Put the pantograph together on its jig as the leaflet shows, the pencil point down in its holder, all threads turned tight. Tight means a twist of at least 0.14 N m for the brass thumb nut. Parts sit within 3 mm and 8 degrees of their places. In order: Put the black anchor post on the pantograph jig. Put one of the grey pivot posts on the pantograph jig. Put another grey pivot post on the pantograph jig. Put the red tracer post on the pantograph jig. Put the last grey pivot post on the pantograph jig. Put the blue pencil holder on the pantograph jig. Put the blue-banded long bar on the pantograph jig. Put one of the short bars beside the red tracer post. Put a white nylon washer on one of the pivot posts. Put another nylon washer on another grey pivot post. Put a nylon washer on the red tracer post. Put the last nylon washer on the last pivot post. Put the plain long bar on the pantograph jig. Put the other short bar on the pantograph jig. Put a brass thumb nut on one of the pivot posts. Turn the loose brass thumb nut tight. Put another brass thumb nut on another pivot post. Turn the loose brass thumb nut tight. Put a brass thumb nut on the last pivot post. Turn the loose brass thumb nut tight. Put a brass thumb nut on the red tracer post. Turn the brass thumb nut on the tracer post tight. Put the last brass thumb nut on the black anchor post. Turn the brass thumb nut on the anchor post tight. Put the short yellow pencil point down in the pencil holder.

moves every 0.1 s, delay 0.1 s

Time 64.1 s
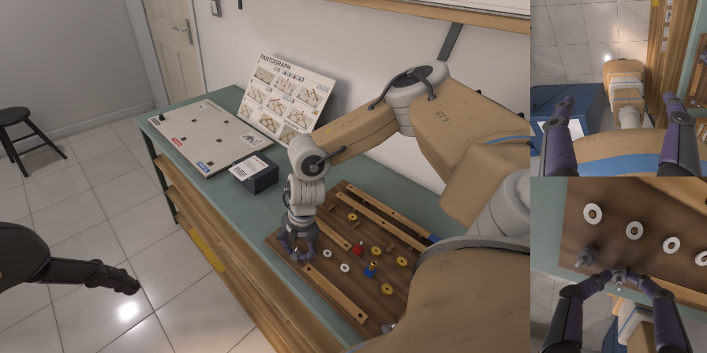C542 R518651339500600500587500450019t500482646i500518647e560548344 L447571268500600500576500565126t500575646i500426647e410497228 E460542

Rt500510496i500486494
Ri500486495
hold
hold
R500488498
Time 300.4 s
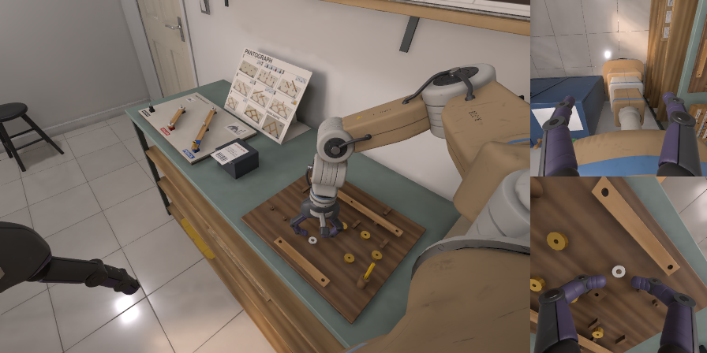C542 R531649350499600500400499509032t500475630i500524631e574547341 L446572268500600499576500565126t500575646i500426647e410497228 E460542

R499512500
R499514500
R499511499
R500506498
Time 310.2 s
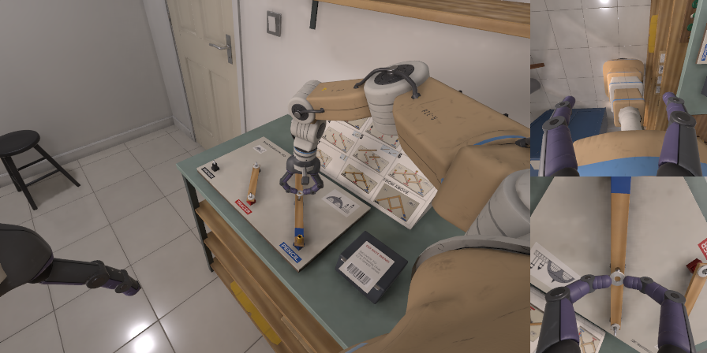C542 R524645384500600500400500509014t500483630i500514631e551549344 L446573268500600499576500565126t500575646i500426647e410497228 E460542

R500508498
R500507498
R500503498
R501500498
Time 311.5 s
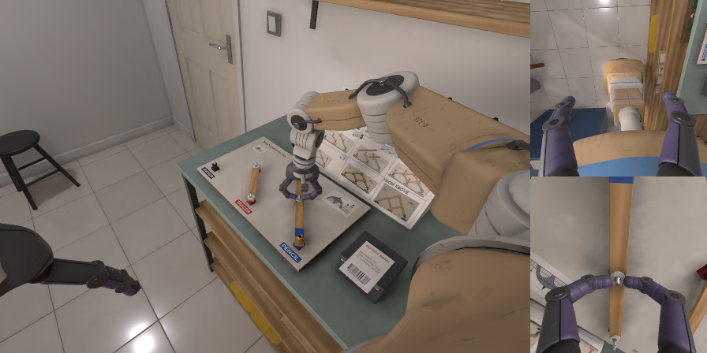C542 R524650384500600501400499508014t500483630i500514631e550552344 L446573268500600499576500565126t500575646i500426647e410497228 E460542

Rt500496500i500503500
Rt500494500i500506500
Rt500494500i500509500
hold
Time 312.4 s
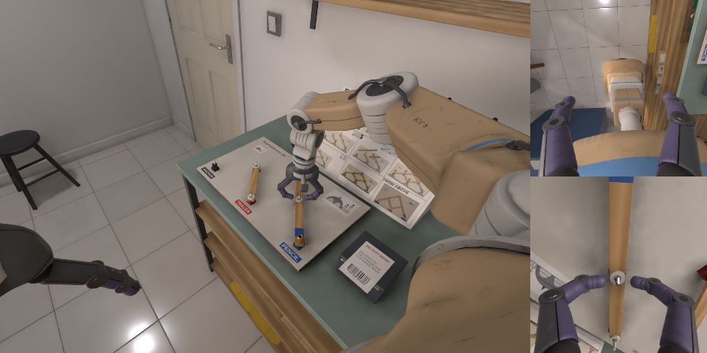C542 R524649384500600501400500508031t500475630i500523631e550551344 L446573268500600499576500565126t500575646i500426647e410497228 E460542

R500475497
R501459497500499500500
R506448497500497499500t500499500i500502499
R525452495499488499500
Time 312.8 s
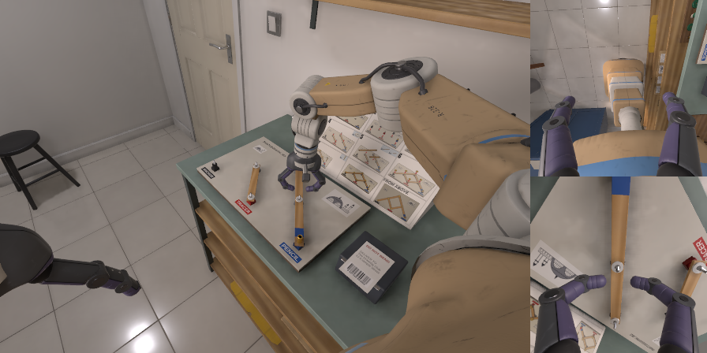C542 R524635384500600502400500507032t500475630i500524631e556543345 L446573268500600499576500565126t500575646i500426647e410497228 E460542

R546463493499477499500i500501500e540476494
R563480492499469499500e549484490
R569492491499466499500
R569498491499465499500
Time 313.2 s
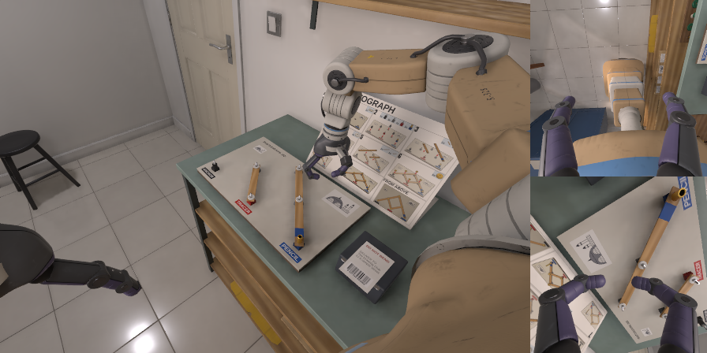C542 R547626382500600501405500468033t500474630i500525631e576537340 L446574268500600499576500565126t500575646i500426647e410498228 E460542

R564499491499467499500
R551498493500474499500
R535498494500482500500
R518498496500490499500
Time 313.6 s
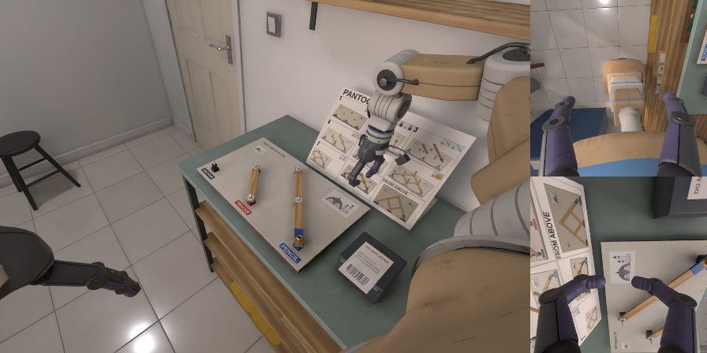C542 R569626380499600500424500435033t500474630i500525631e589538334 L446574268500600499576500565126t500575646i500426647e409498228 E460542

hold
hold
R500498498500500500500
R500498498
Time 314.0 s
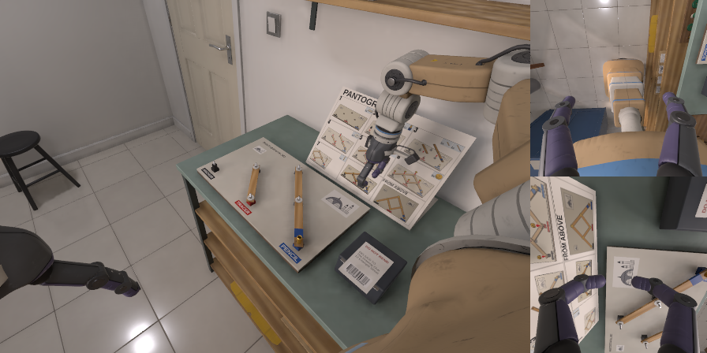C542 R571626380500600500427500432033t500474630i500525631e590538333 L446574268500600499576500565126t500575646i500426647e409498228 E460542

hold
hold
hold
R499498499
hold
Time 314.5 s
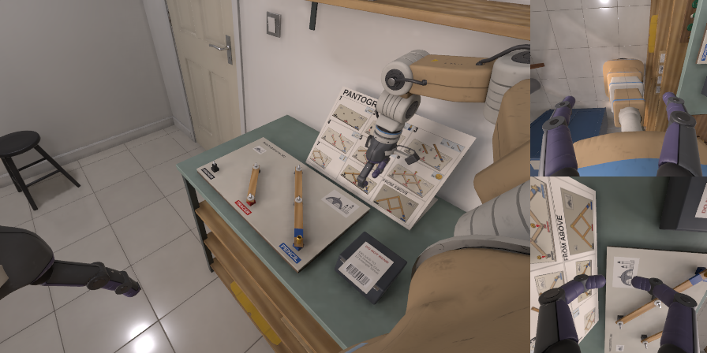C542 R570626380500600500426500432033t500474630i500525631e590538334 L446574268500600499576500565126t500575646i500426647e409498228 E460542

hold
hold
B498500500
B493500500
B485500500
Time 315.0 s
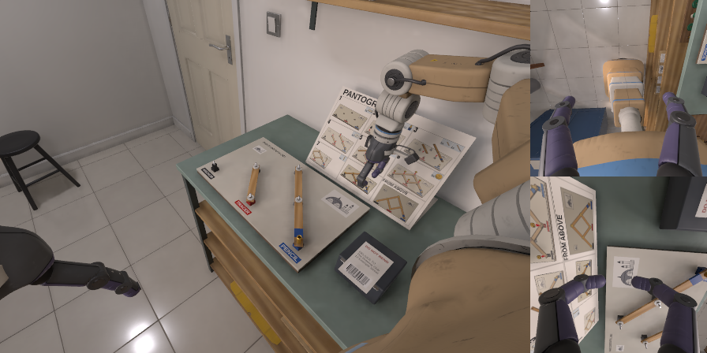C542 R571626380500600500426500432033t500474630i500525631e590538333 L446574268500600499576500565126t500575646i500426647e410498228 E460542

R501497497 B477500500
B468500500
B460500500
B453500500
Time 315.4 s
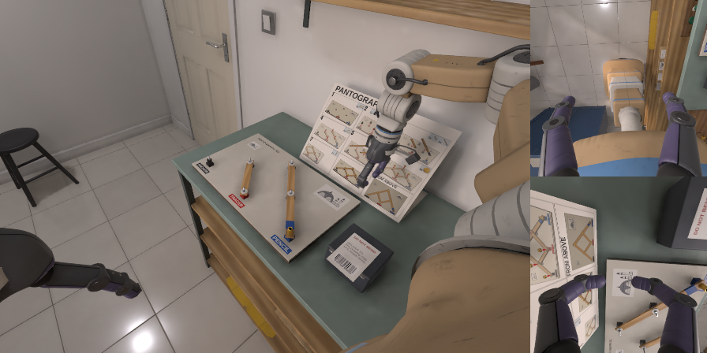C542 R571626380500600500426500432033t500474630i500525631e591538333 L446574267500600499576500565126t500575646i500426647e410498228 E460542

B447500500
B441500500
B436500500
B433500500
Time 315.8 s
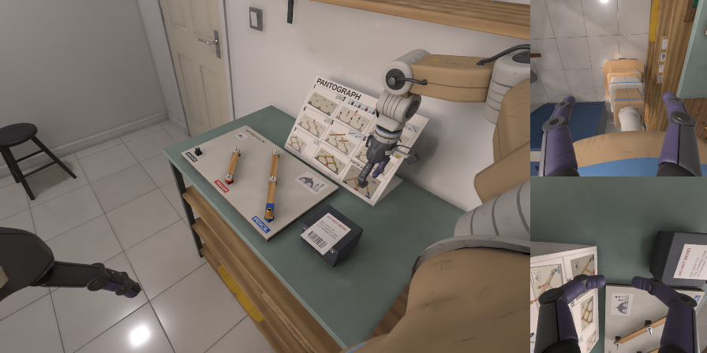C542 R571626380500600500426500432033t500474630i500525631e590538333 L446573268500600499576500565126t500575646i500426647e409498228 E460542

B428500500
B426500500
B426501500
B425501500
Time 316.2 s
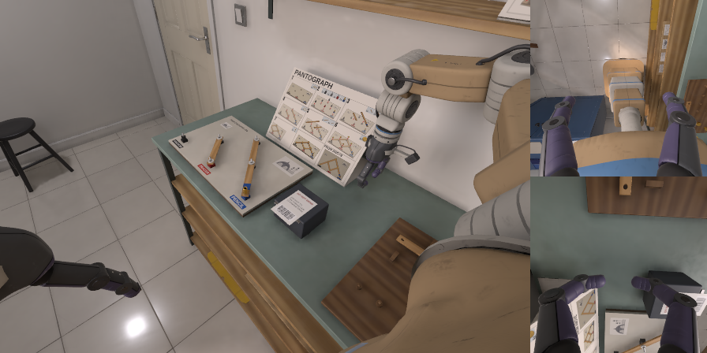C542 R570626380500600500426500432033t500474630i500525631e589538333 L446574268500600499576500565126t500575646i500426647e409498228 E460542

B427500499
B429500499
B430500500
B435500500
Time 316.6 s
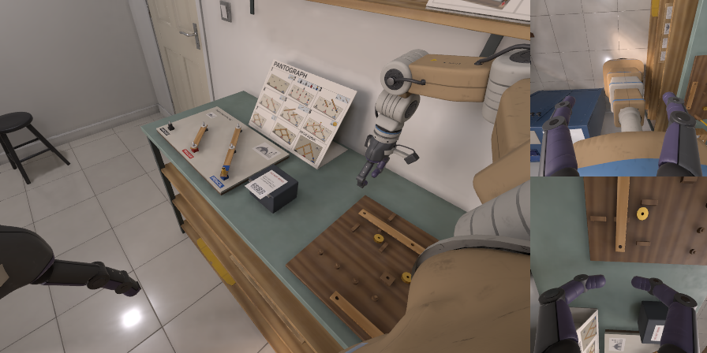C542 R570626381500600500426500432033t500474630i500525631e589538334 L446574268500600499576500565126t500575646i500426647e409498229 E460542

B441500500
B447500500
B453500500
B459500500
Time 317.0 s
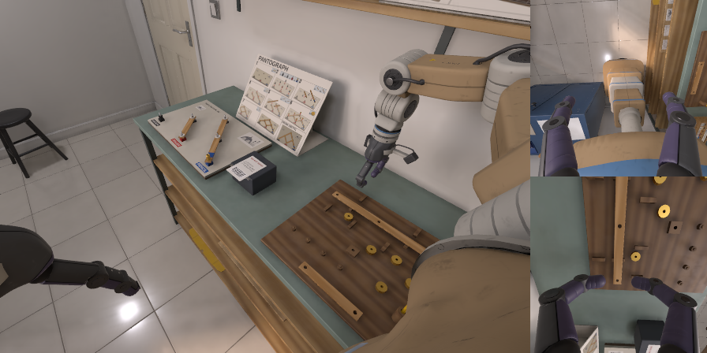C542 R570626381500600500426500432033t500474630i500525631e588538334 L445574268500600499576500565126t500575646i500426647e409498229 E460542

B467500500
B474500500
B483500500
B492500500
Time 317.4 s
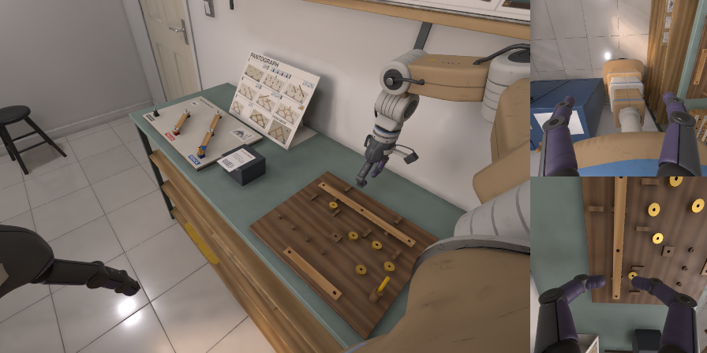C542 R570626381500600500426500432033t500474630i500525631e588538335 L445574269500600499576500565126t500575646i500426647e409498229 E460542

hold
hold
hold
hold
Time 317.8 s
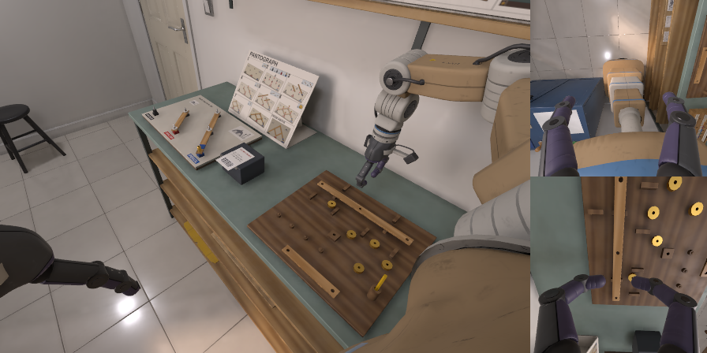C542 R570626380500600500426500432033t500474630i500525631e589538333 L446574268500600499576500565126t500575646i500426647e410498228 E460542

hold
hold
hold
R500510498
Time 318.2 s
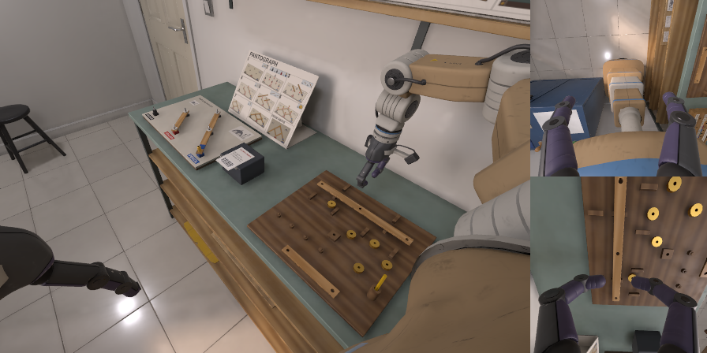C542 R570626380500600500426500432033t500474630i500525631e589538334 L446574268500600499576500565126t500575646i500426647e409498228 E460542

R501523498
R502538498
R502546497
R502542497
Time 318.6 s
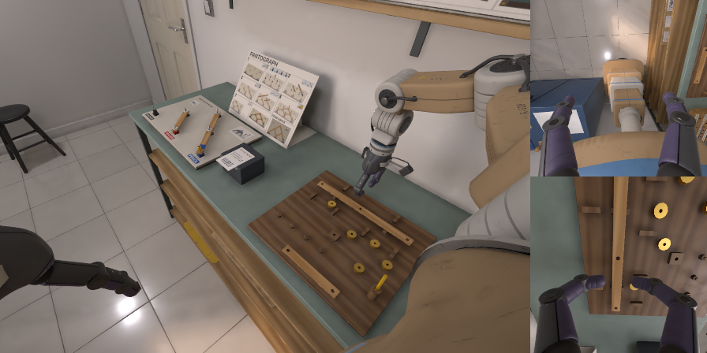C542 R571641380500600499427500432033t500474630i500525631e586543336 L446574268500600499576500565126t500575646i500426647e409498228 E460542

R501530498
R500513498
R500503498
hold
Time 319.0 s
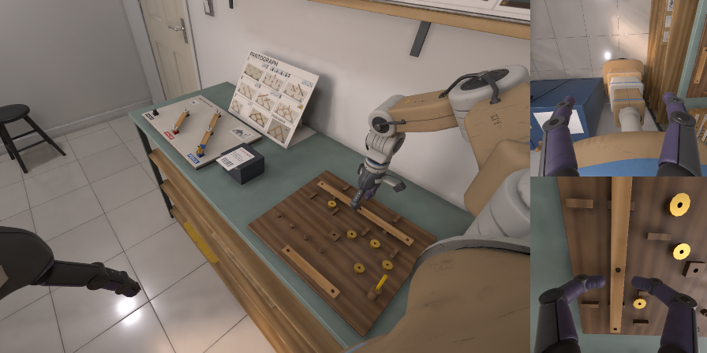C542 R571650380500600500426500432033t500474630i500525631e583546337 L446574268500600499576500565126t500575646i500426647e409498228 E460542

R500498498
R500500498
R500506498
R500512498
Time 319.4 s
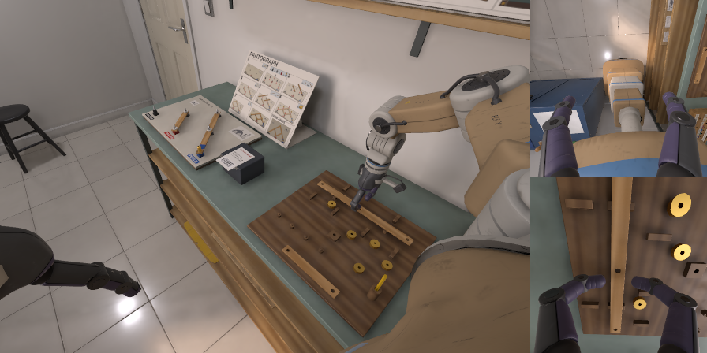C542 R571651380500600500426500432033t500474630i500525631e583547337 L446574268500600499576500565126t500575646i500426647e409498228 E460542

R501513497
R500511498
R500506498
R500501498
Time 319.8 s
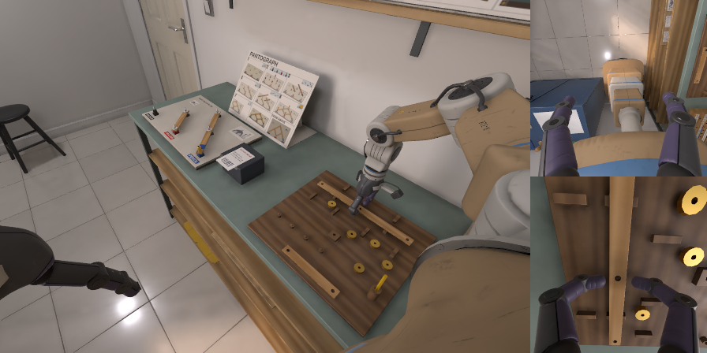C542 R571656380500600500426500432033t500474630i500525631e581550338 L446574268500600499576500565126t500575646i500426647e409498228 E460542

R500498498
Rt500506500i500495500
hold
Ri500495500
Rt500502500i500495500
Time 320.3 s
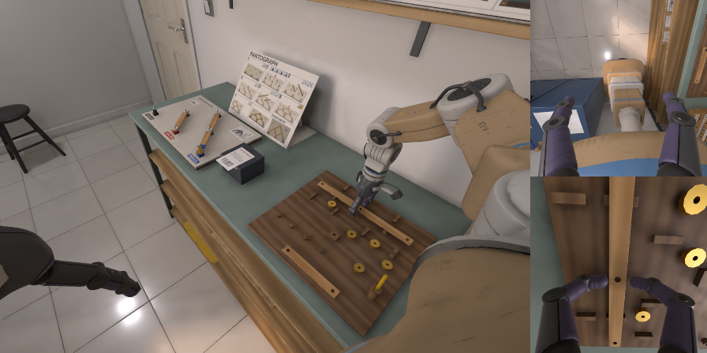C542 R571656380500600500426500432024t500480630i500521631e581550338 L446574268500600499576500565126t500575646i500426647e409498228 E460542

Ri500495500
Rt500502500i500495500
Rt500503500i500495500
Rt500500499i500498499
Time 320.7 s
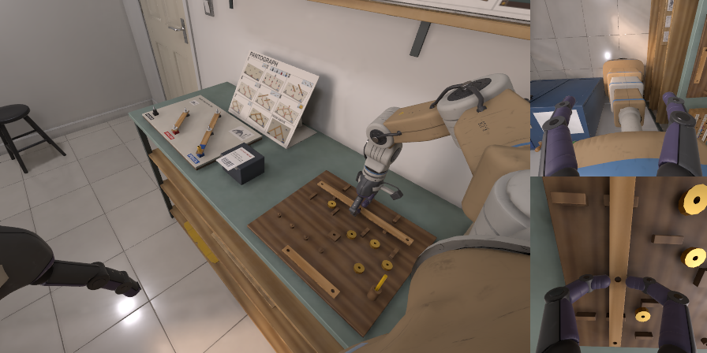C542 R571656380500600500426500432018t500481630i500516631e581550338 L446574268500600499576500565126t500575646i500426647e409498228 E460542

Rt500502498i500495497
hold
Rt500504499i500495498
Ri500494498
hold
Rt500504498i500493497
hold
R500497498
R500489498
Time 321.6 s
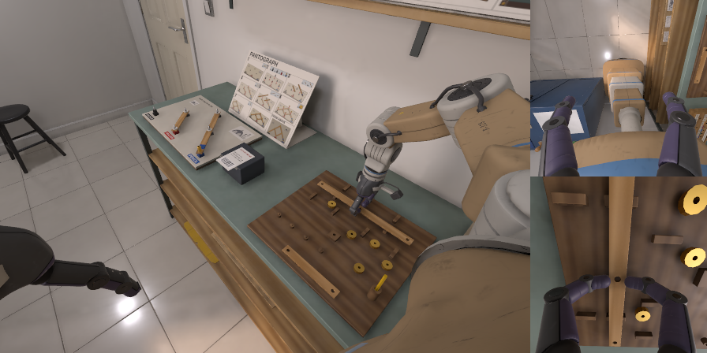C542 R571656380500600500426500432018t500481630i500516631e581550338 L446574268500600499576500565126t500575646i500426647e410498228 E460542

R500478499
R499461499
R498448498
R489443497500495500500
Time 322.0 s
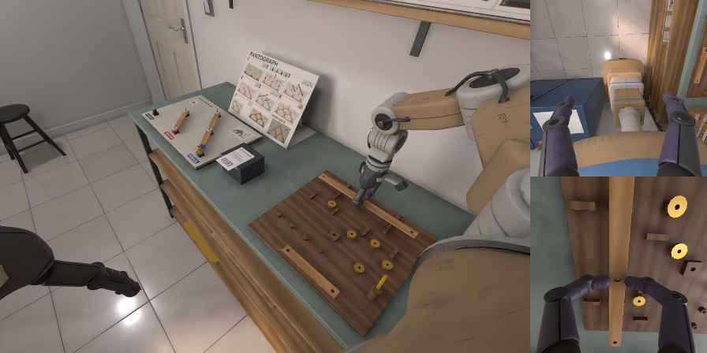C542 R571642380500600501427500432017t500481630i500515631e587544335 L446574268500600499576500565126t500575646i500426647e409498228 E460542

R477445496499490500500
R459462496499482499500
R445480495499476499500
R439493495499473499500
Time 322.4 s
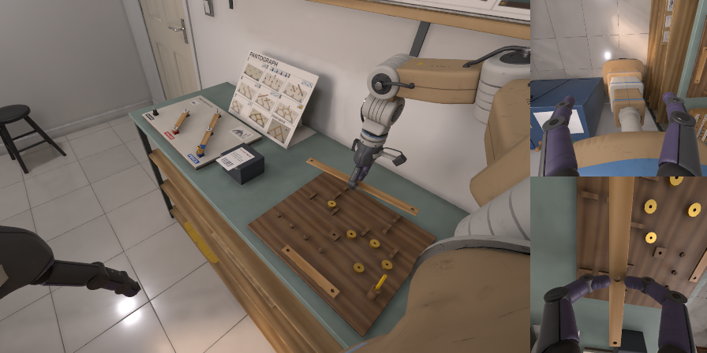C542 R556627379500600501444501417017t500481630i500515631e584538337 L446574268500600499576500565126t500575646i500426647e409498228 E460542

R439497494500472500500
R440498494500473500500
R444498494500474501500
R455498495500479501500e462495508
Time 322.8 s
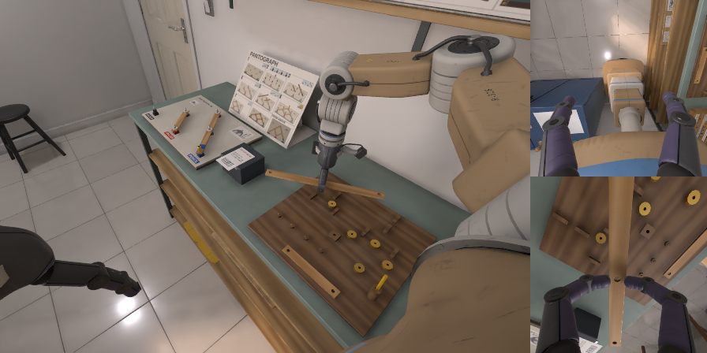C542 R532626377500600500480501402017t500481630i500515631e568537343 L446574268500600499576500565126t500575646i500426647e410498228 E460542

R467498496500485501500
R484497497500493500500
hold
hold
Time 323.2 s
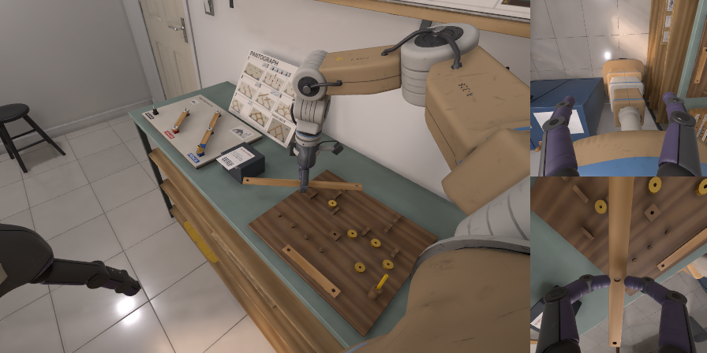C542 R523626376500600500494500400017t500481630i500515631e561534344 L446573268500600499576500565126t500575646i500426647e410497228 E460542

R500499498500500501500
hold
R500498498
hold
B501500500
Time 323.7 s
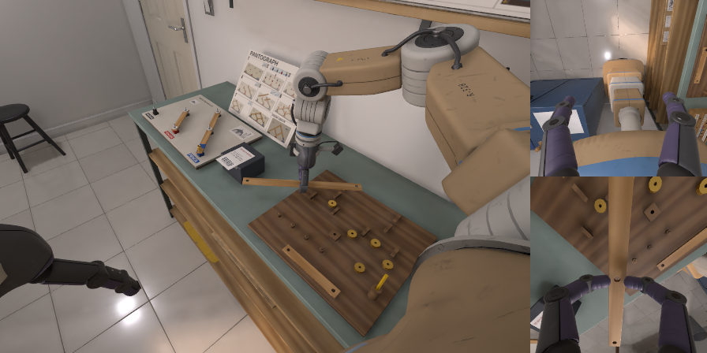C542 R523626376500600500494500400017t500481630i500515631e561534344 L446573268500600499576500565126t500575646i500426647e410497228 E460542

B503500500
B506500500
B510500500
B513500500
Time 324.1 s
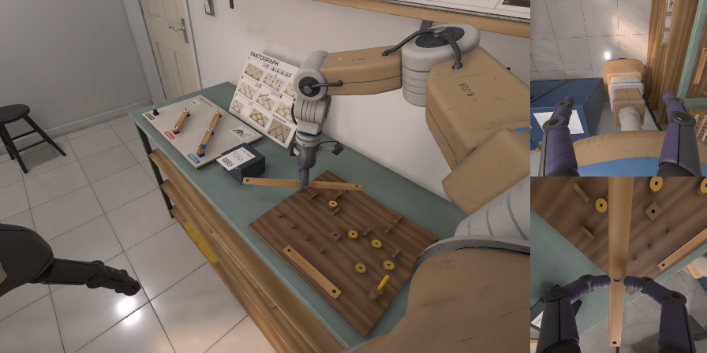C542 R523626376499600500494500400016t500481630i500514630e560535345 L446573268500600499576500565126t500575646i500426647e409497229 E460542

B515500500
B517500500
Rt500505498 B520500500
B523500500
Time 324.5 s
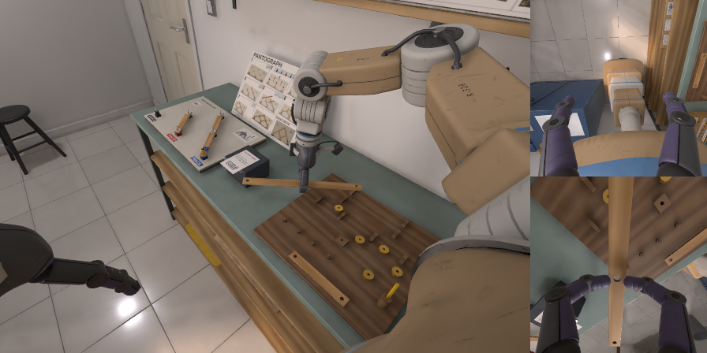C542 R523626376500600500494500400016t500481630i500514630e560535345 L446573268500600499576500565126t500575646i500426647e409497229 E460542

B525500500
B528500500
B530500500
B532500500
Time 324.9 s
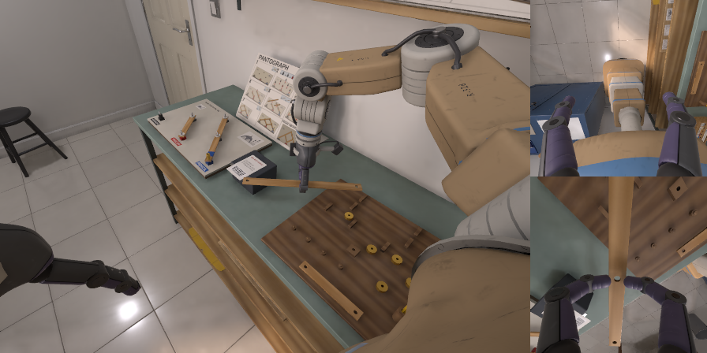C542 R523626376500600500494500400015t500482630i500514630e560535345 L446573268500600499576500565126t500575646i500426647e409497230 E460542

Rt500503499i500495498 B534500500
Rt500502500 B537500500
Rt500503502i500498503 B539500500
Rt500503502 B541500500
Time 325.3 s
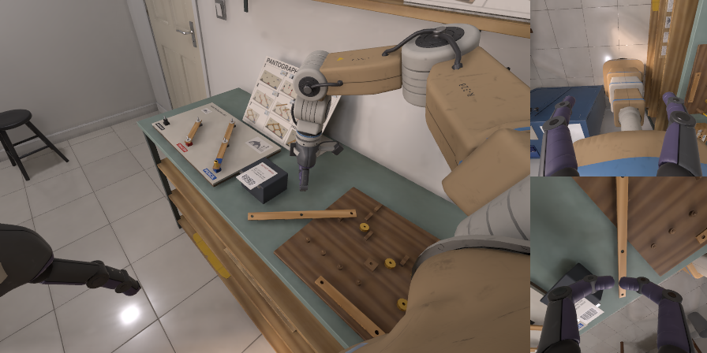C542 R523626376499600500494500400004t500487628i500508628e559535346 L446573268500600499576500565126t500575646i500426647e408497230 E460542

Rt500504501i500498502 B493500500
Rt500504500i500497500
Rt500504500i500497500
Rt500504500
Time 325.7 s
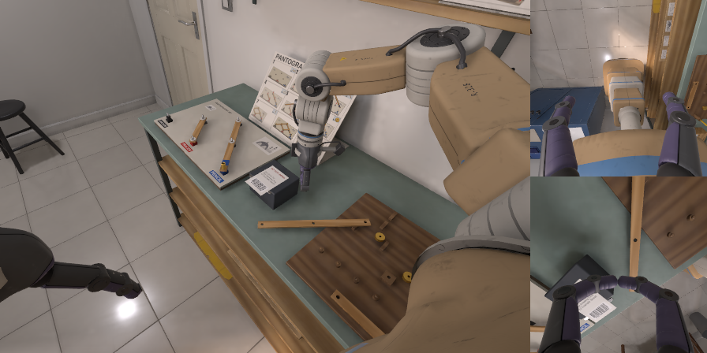C543 R527626372500600500494500400000t500491630i500506631e572533337 L450573264501600499576500565126t500575646i500426647e415496221 E460542

Rt500501499i500497498
Rt500503497i500493496
Rt500503497i500492495
hold
